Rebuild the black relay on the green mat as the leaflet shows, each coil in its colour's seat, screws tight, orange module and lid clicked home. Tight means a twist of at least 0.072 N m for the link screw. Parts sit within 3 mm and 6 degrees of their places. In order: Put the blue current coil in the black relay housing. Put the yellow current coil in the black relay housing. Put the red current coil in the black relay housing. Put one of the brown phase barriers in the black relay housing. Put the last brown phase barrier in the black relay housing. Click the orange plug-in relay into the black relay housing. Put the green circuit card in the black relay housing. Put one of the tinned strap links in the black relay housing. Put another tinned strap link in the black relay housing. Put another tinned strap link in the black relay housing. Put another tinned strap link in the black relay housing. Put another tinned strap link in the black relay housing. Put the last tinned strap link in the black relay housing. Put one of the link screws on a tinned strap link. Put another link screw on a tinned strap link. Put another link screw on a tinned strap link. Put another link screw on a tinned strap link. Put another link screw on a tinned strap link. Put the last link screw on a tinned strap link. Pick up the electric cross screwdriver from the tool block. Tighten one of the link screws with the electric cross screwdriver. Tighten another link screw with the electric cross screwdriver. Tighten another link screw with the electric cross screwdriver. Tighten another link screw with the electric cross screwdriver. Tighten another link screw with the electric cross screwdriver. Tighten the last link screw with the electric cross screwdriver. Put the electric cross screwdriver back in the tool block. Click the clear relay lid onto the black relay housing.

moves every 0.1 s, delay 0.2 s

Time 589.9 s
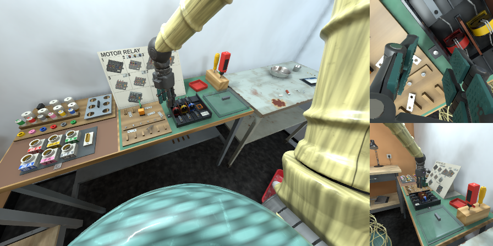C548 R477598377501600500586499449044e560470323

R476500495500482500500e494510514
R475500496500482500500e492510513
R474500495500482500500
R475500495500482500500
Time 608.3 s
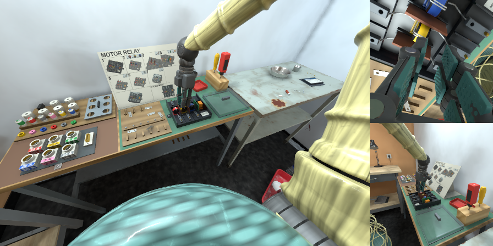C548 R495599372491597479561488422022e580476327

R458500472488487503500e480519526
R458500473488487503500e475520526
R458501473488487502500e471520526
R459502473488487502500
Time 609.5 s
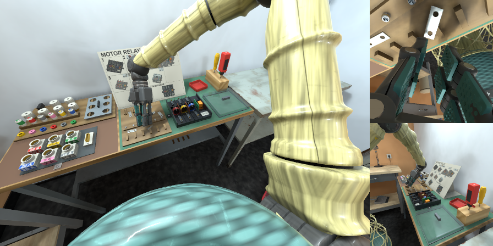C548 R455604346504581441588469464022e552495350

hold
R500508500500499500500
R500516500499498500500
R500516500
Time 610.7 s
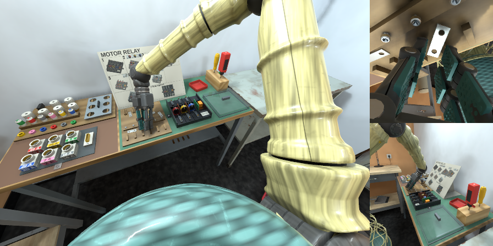C548 R455611346504580440589469466022e549498352

hold
hold
hold
R500495500
R501489500501500500500
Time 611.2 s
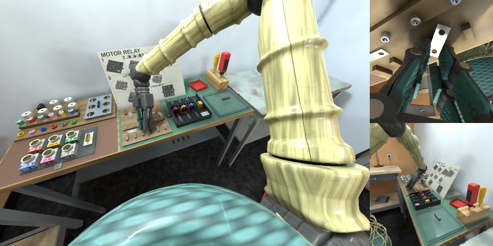C548 R455611346504580440589469466014e549498352

R508484502502497501500e510492494
R516482504504492502500e516490492
R526485506506488503500e522489491
R533490507507485503500e525489490
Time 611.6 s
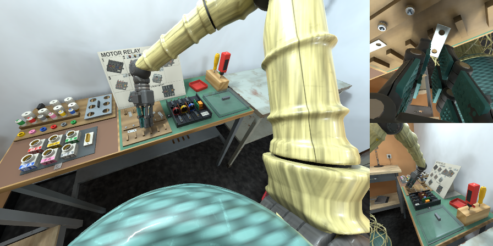C548 R459605347506582443591472470014e554495350

R537494509507484504500e529491490
R538497509507483504500e531493491
R538498509507483505500e533495491
R537498509507483505500e535496491
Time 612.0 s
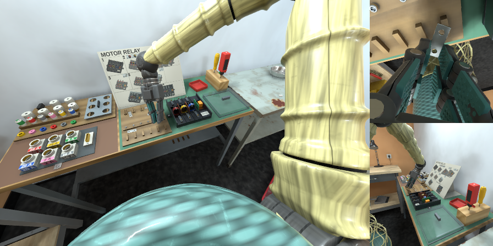C548 R474602351512588454597481489014e567491346

R537498509507484505500e538499490
R538498509506484506500e541501490
R538498509505483507500e543504489
R536498509505484507500e544506489
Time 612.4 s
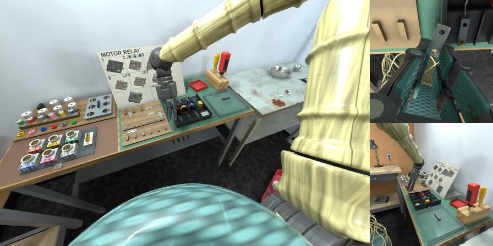C548 R491601355514593466599490512014e584491342

R532500507505485506500e541509490
R527502506504488505500e534510492
R520506505502492503500
R513508503501495502500
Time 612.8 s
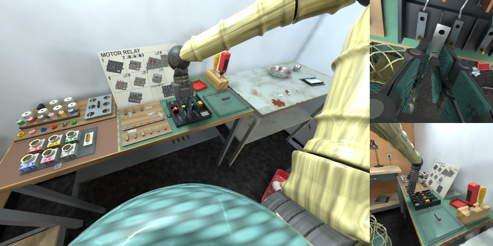C548 R505601358510596475595498532014e602494337

R505506502
hold
hold
hold
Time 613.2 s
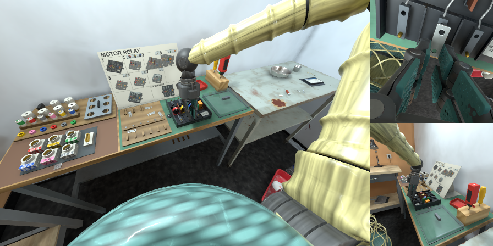C548 R508604359510597477593500537014e606496337

hold
R500501500
R500503500
R500506500
R500507499
R500507499
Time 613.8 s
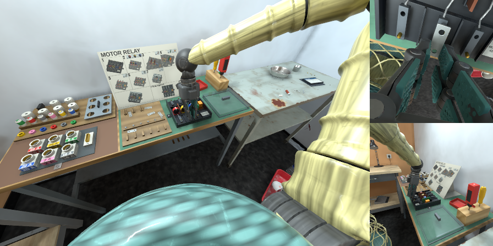C548 R509604359510597477593500537014e606496337

R500506500
hold
hold
R500500499
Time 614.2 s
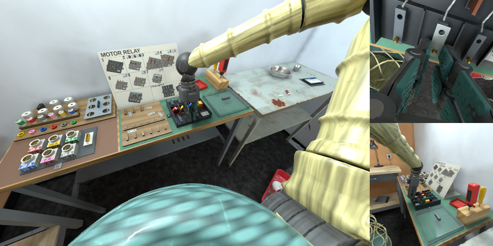C548 R509608359510597477593500537014e605497338

hold
R500500500500500500510
R500500500500500500506
hold
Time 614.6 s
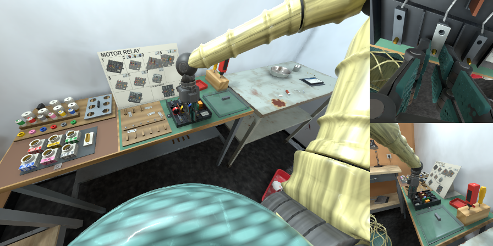C548 R509608359510597477593500537014e605497338

hold
R499499499
R499494499
R498489500e502499498
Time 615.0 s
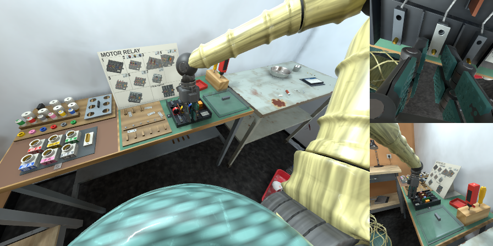C548 R509608359509597477593500537020e605497338

R490486501e495497500
R479486503500499500500e483494504
R465491504500498500500e468494510
R454497504500498500500e457496516
